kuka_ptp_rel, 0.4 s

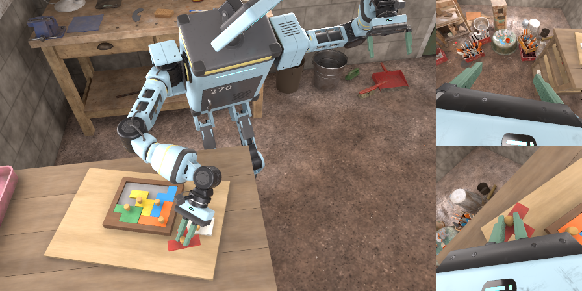R joints 114 37 -89 79 -140 91 95, 691 -368 111, 45 -58 -68, -79 -61 -1, 18. L joints 7 78 77 115 -79 93 -6, 386 496 370, 75 -23 -62, -39 -91 -13, 110. Torso joints 394. Base. Camera 1222 -361 1078, -66 16 -74, 31 95 -6

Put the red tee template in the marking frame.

R: PTP_REL {A1 -0.67, A2 11.58, A3 0.32, A4 15.06, A5 -0.05, A6 -9.49, A7 -8.86}
R: GRIP(0.0)
